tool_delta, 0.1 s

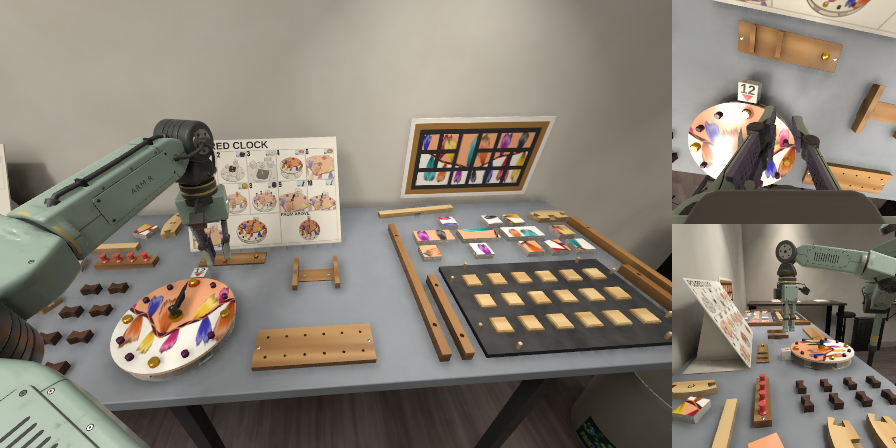R -259 389 471, 0 100 -1, 97 0 26, 20. Base. Camera 1363, 0 55 83, 100 0 0

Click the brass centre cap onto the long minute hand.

R545536501500501490500 B500500500
